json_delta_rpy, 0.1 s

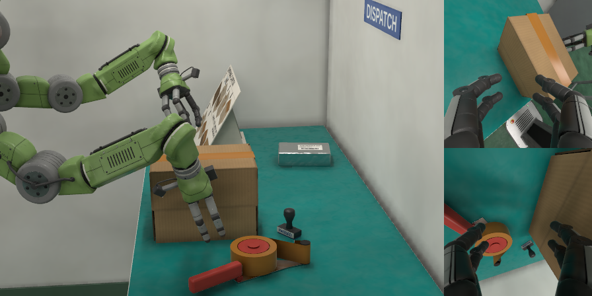R 609 -228 122, 29 34 -89, -9 94 33, 110, tips 18 -63 147, 18 63 147, -18 63 147, -18 -63 147. L 596 158 232, 23 -60 -76, -55 -73 41, 56, tips 18 36 146, 18 -35 146, -18 -35 147, -18 35 147. Base. Camera 467 -1619 765, 12 94 -32, 99 -14 -2

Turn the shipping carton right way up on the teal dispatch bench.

{"right": {"position": {"x": 0.8, "y": 2.4, "z": 4.2}, "rotation": {"roll": 3.1, "pitch": 2.8, "yaw": -5.3}, "grip": 1.00, "thumb": {"thumb_x": 0.0, "thumb_y": 1.0, "thumb_z": 0.0}}, "left": {"position": {"x": 2.9, "y": -2.7, "z": -5.9}, "rotation": {"roll": 0.7, "pitch": -3.3, "yaw": -4.4}, "grip": 0.70, "thumb": {"thumb_x": 0.0, "thumb_y": 5.6, "thumb_z": -0.5}, "index": {"index_x": 0.0, "index_y": -5.6, "index_z": -0.4}, "middle": {"middle_x": 0.0, "middle_y": -5.6, "middle_z": 0.1}, "ring": {"ring_x": 0.0, "ring_y": 5.6, "ring_z": 0.1}}}
